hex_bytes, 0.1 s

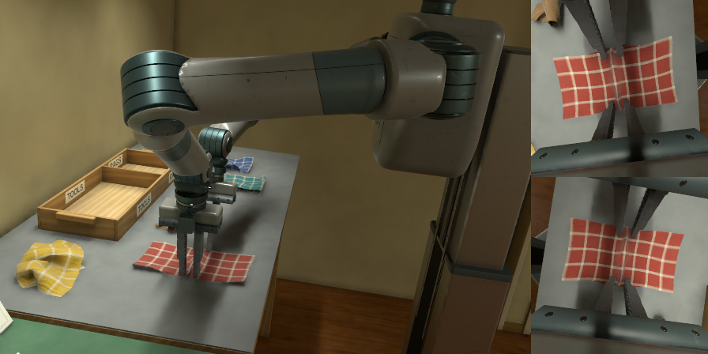R -96 589 1099, -3 98 -21, -99 0 13, 21. L -112 590 982, 2 100 9, 99 0 -14, 21. Base. Camera 604, 3 34 94, 99 -10 0

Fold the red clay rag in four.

800800800800800800E28800800800800800800E2A800800800
